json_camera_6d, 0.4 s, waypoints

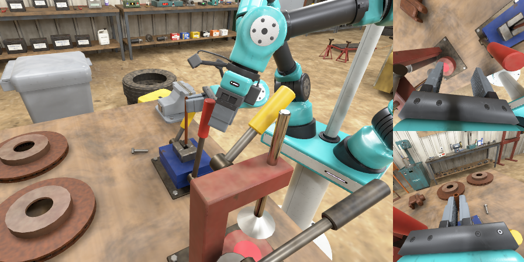R -19 -76 674, -97 18 -15, -23 -55 81, 8. L 55 -23 515, -35 87 34, 31 -24 92, 59. Camera 562, 3 -83 -56
{"right": {"position": [-0.019, -0.076, 0.674], "rotation": [-0.058, -0.819, -0.571, -0.226, -0.547, 0.806], "gripper": 0.008}, "left": {"position": [0.055, -0.023, 0.515], "rotation": [-0.886, -0.426, 0.184, 0.305, -0.236, 0.923], "gripper": 0.059}}

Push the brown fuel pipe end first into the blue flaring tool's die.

{"right": {"position": [-0.020, -0.063, 0.679], "rotation": [-0.057, -0.819, -0.571, -0.226, -0.547, 0.806], "gripper": 0.000}, "left": {"position": [0.056, -0.023, 0.515], "rotation": [-0.886, -0.426, 0.184, 0.305, -0.236, 0.923], "gripper": 0.059}}
